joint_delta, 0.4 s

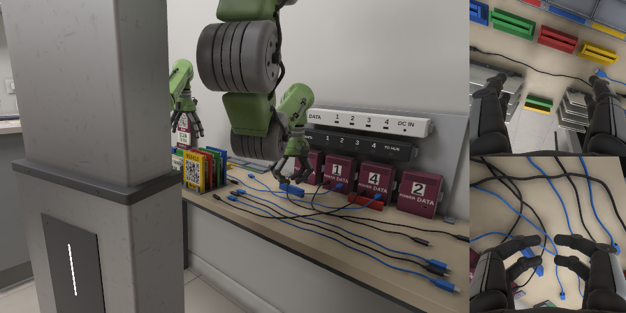R joints -4 -30 57 80 131 134 2, 410 -175 65, 1 1 -100, -67 75 0, 17, tips 18 -16 131, 18 17 131, -18 17 131, -18 -17 131. L joints 17 42 -19 97 74 -164 148, 559 342 143, 2 1 -100, 1 -100 -1, 126, tips 18 74 147, 18 -74 147, -18 -74 147, -18 74 147. Torso joints 737. Base. Camera -404 -408 367, 85 45 -26, 47 -88 2

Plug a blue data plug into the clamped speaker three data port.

R353501487490526469415499t500500500i500501500m500500500r500500500 L500500500500500501500500 B500500500
